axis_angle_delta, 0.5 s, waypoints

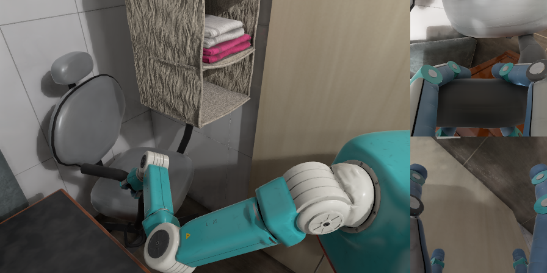R 310 -34 581, 7 -1 -100, 73 69 4, 126, tips 0 -73 123, 72 0 123, 0 72 123, -72 0 123. L 442 694 738, 38 48 -79, 35 -87 -35, 32, tips 0 27 119, 20 0 120, 0 -18 119, -16 0 119. Camera -268 496 1438, 82 -7 -57, -9 -100 0

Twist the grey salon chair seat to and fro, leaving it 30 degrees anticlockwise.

right position: -0.1 -0.1 0.0; rotation: 0.39 -0.92 0.02 0.2; index: 0.0 0.0 0.0; ring: 0.0 0.0 0.0
left position: -0.6 7.1 1.2; rotation: 0.09 0.01 -1.00 13.1; gripper: 1.6; thumb: 0.0 -1.6 -0.6; index: -2.2 0.0 -1.4; middle: 0.0 2.3 -1.5; ring: 2.1 0.0 -1.4
